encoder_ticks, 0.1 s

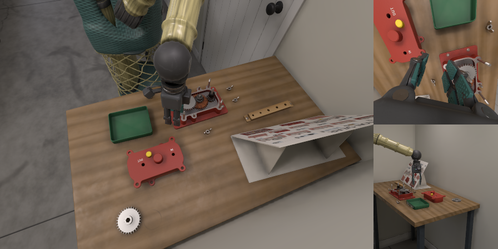R joints 141 11 -84 101 40 -68 -91, 335 -814 141, -1 -2 -100, 15 99 -2, 44. Torso joints 432. Base. Camera 370 -1129 672, 1 47 -88, 100 4 4
3657,2174,1098,3201,2506,1280,1018,44,432,0,0,2048

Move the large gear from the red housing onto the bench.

3675,2127,1131,3253,2486,1299,943,44,433,0,0,2048
